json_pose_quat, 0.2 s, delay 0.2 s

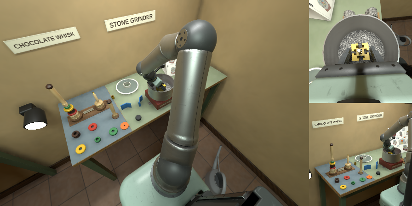R 481 -268 124, 0 -55 -84, -100 -1 0, 61. Camera -4 108 700, 52 -35 -78, -55 -83 0
{"arm": {"position": [0.481, -0.268, 0.124], "rotation": [0.201, 0.680, -0.675, 0.203], "gripper": 0.061}}

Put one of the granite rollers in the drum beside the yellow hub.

{"arm": {"position": [0.481, -0.268, 0.142], "rotation": [0.201, 0.680, -0.675, 0.204], "gripper": 0.062}}
